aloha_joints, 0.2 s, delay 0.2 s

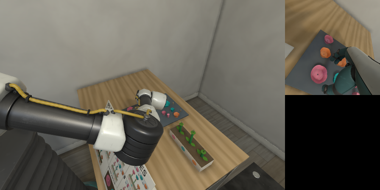R joints -19 63 86 85 -40 -33, 339 -530 89, -6 2 -100, 95 31 -5, 66, tips 15 7 124, 24 88 125, 6 88 125, -10 40 66, -21 39 60. Torso joints 449. Base. Camera -193 -487 697, 77 -5 -63, -10 -99 -5
[-0.330, 1.101, 1.509, 1.491, -0.691, -0.581, 0.69, 0.015, 0.007, 0.124, 0.024, 0.088, 0.125, 0.006, 0.088, 0.125, -0.010, 0.040, 0.066, -0.021, 0.039, 0.060, 0.449, 0.000, 0.000, 0.000]

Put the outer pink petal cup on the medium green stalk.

[-0.331, 1.053, 1.492, 1.544, -0.673, -0.787, 0.69, 0.015, 0.007, 0.124, 0.024, 0.088, 0.125, 0.006, 0.088, 0.125, -0.010, 0.040, 0.067, -0.021, 0.039, 0.059, 0.449, 0.000, 0.000, 0.000]
